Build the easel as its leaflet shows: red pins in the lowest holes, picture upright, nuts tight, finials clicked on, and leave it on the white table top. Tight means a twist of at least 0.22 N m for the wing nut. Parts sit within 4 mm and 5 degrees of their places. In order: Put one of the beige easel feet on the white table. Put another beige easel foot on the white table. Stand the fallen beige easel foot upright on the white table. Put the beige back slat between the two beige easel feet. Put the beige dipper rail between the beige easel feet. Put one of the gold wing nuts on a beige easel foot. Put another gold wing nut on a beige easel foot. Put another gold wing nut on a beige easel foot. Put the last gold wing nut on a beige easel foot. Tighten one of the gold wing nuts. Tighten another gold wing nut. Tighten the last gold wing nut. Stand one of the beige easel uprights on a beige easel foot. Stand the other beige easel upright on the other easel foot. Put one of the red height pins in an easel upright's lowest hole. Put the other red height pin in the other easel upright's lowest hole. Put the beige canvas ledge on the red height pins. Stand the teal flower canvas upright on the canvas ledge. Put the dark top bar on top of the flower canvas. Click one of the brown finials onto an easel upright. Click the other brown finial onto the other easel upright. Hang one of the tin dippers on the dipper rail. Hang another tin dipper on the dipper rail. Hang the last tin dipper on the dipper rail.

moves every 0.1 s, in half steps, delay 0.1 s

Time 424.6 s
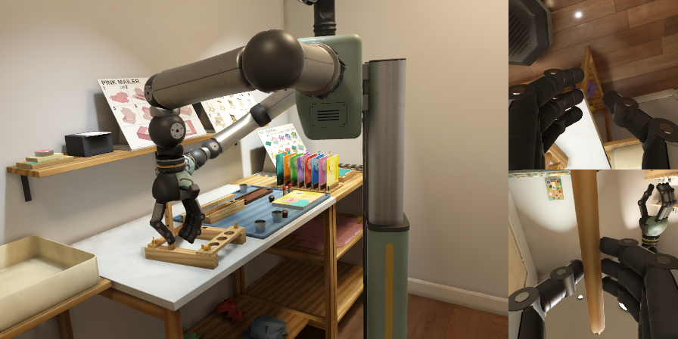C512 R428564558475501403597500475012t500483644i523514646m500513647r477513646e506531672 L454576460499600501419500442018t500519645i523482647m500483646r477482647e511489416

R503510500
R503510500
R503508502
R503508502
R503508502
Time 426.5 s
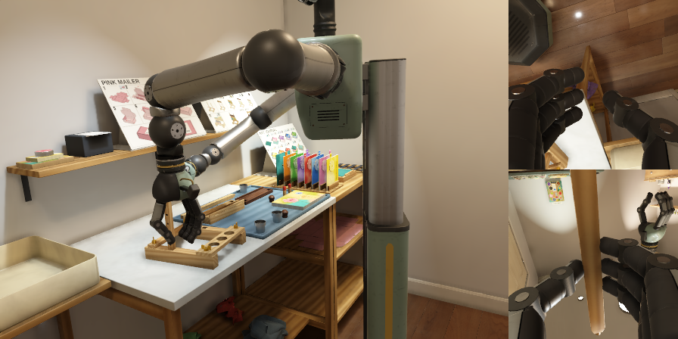C512 R428569558475501403597500475013t500483644i523514646m500514647r477514646e506534670 L454576460499600501419500442018t500519645i523482647m500483646r477482647e511489416

Ri500501500m500501500r500501500
hold
Rt500500499i500501500m500501500r500501500
Rt500499500i500502500m500502500r500502500
Rt500495500i500506500m500506500r500506500
Rt500490500i500509500m500510500r500510500
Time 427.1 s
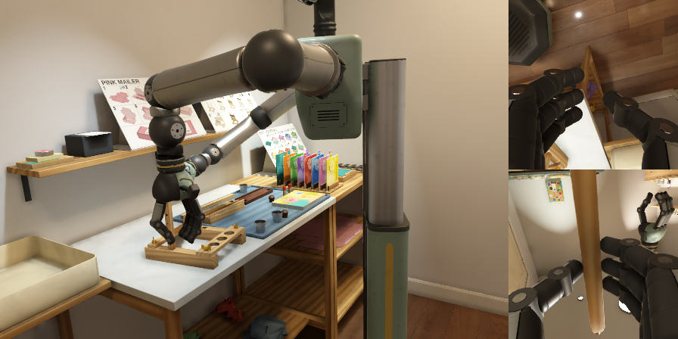C512 R428569558475501403597500475018t500480645i523516647m500516647r477516647e506534670 L454576460499600501419500442018t500519645i523482647m500483646r477482647e511489416

Rt500490500i500511500m500511500r500511500
Rt500493500
Rt500497500
hold
R505498516
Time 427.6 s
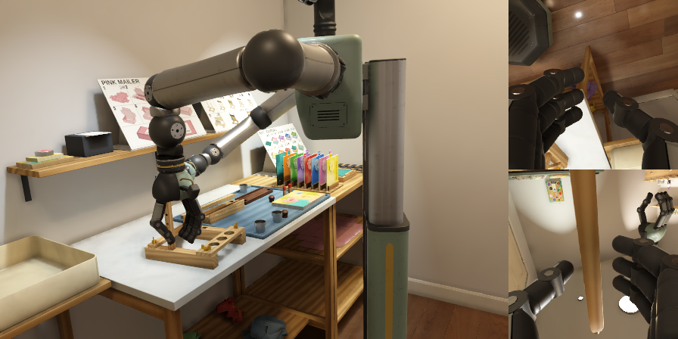C512 R428569558475501403597500475039t500471645i523528647m500528647r477528647e506533670 L454576460499600501419500442018t500519645i523482647m500483646r477482647e511489416

R512498537
R517500563504502498500
R520506583511502496500
R519516600520504493500
R516526611533506490500
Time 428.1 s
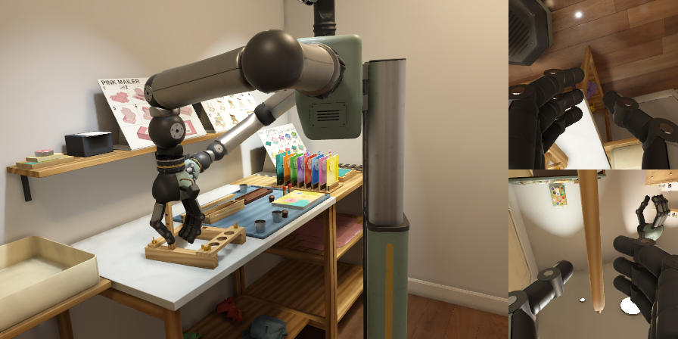C512 R431571574474508404596500473040t500471645i523528647m500528647r477528647e514527681 L454576460499600501419500442018t500519645i523482647m500483646r477482647e511489416

R513534611538508486500e529430547
R513536611541510486500
R514536614542510484500
R513536611542510484500
R513534611541510486500
